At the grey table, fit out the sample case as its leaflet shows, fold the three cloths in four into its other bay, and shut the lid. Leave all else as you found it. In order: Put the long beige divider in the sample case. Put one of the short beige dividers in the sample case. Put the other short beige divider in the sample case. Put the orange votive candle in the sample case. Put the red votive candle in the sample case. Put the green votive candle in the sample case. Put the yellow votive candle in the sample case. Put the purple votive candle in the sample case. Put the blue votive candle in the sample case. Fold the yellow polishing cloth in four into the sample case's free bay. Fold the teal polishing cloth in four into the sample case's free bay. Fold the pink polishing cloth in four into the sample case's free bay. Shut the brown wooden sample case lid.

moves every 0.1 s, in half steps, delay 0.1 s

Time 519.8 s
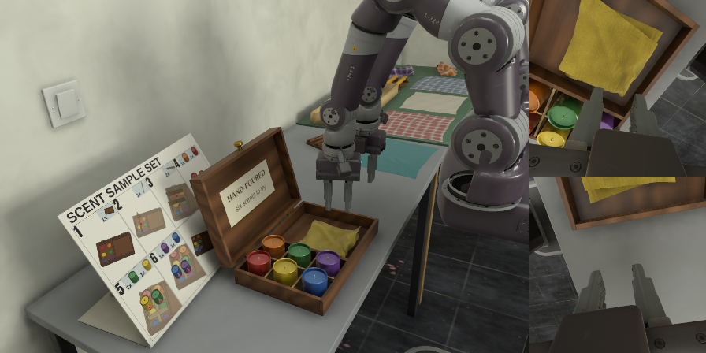C526 R556635508500600498414501551033e592516509 L534634471501600500599499487033e559514453

R524502552 L512496531502460500500
R525500553 L512496531500460498500
R525500553502500500503 L512498531500462498503
R524502552 L512498531502462500500
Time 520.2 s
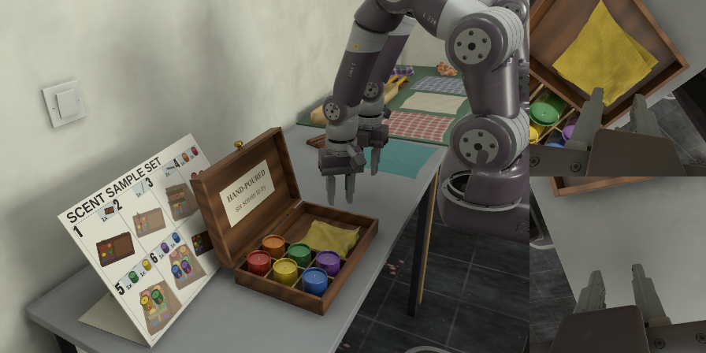C526 R561635519500600498414501551033e594516515 L536634478501600500599499516033e560515456

R524502552 L512498529502460500500
R522502550 L512498529500460500500
R522502548 L512498531500462500500
R519504543 L512500531500462500500
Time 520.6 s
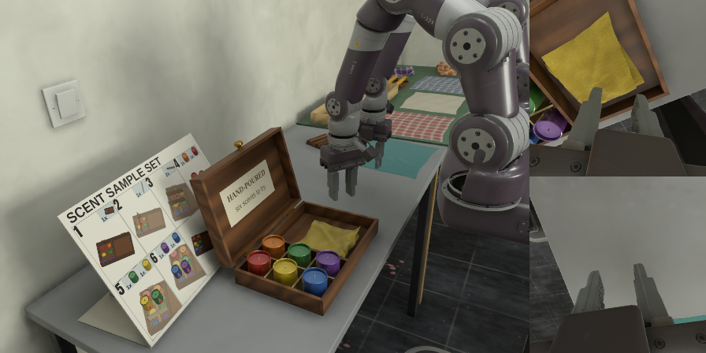C526 R565636529500600498414501551036e595516520 L538634483500600500592500540036e561515458

R518504539 L514504530502460498500
R517506536 L514506530502460498500
R515506534 L514506530500462500500
R516506532 L514506532500462500500
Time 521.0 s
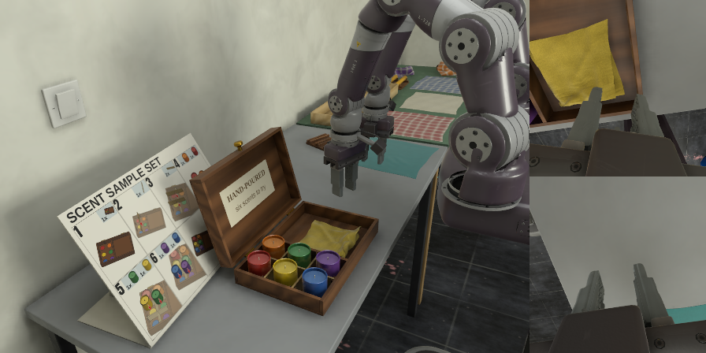C526 R569637538500600498414501551036e597517526 L540634490500600501577499564036e562517462

R516508532 L514506532502460500500
R515508534 L514508530502460500500
R515506534 L514508530500462498500
R513506534 L514506530500462498500
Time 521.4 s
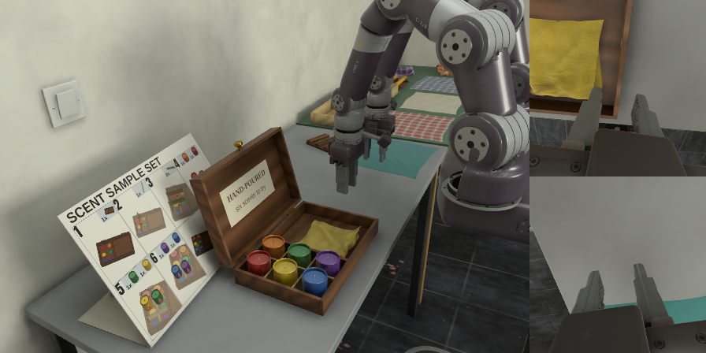C526 R572639546500600498414501551036e598518532 L543637497500600500552500585036e564520468

R514506532 L514506532502460500500
R516506532 L514506530502460500500
R516506532 L514506530500462500500
R516506532 L514506530500462500500
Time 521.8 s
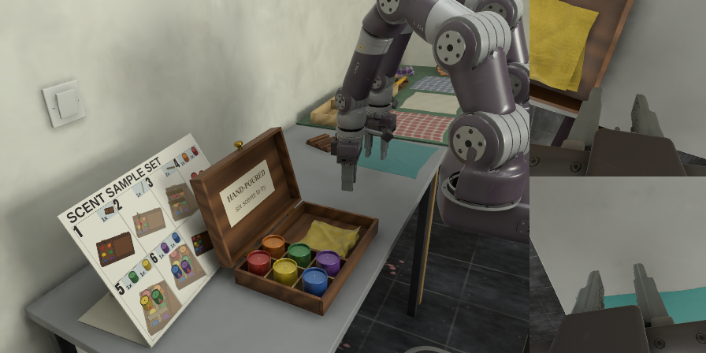C526 R575641553500600498414501551036e599520537 L546638504500600500526500597036e565522472

R516508532 L514508530502460500500
R516508532 L514506530502460498500
R514506532 L514506530500462498500
R514504530 L512506529500462500500
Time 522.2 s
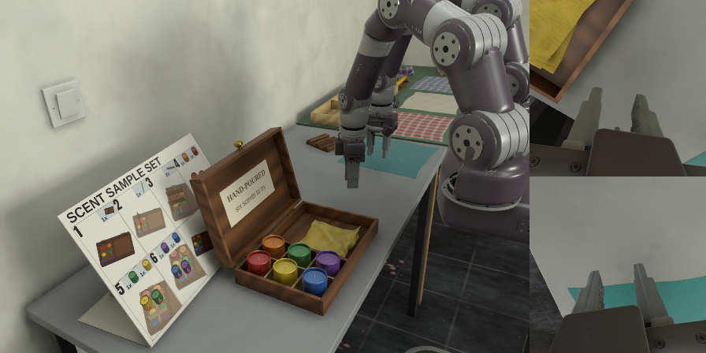C526 R578643560500600498414501551036e600522542 L548640511500600500497500600036e567525477

R513506525 L513508525500462500500
R511506523 L513508525502460500500
R512504521 L513508525502460500500
R512504519 L513508525502462500500
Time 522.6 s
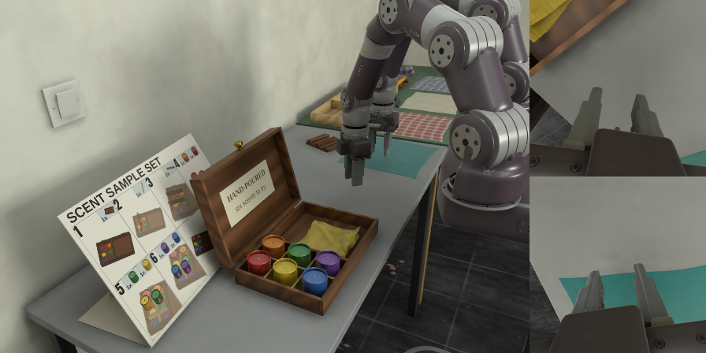C526 R580644565500600498414501551036e601523545 L550642516500600500473500596036e568527479

R512504519 L513508523500462500500
R510504519 L513508523500460498500
R510504519 L511508525502460498500
R510504519 L511508523502462500500
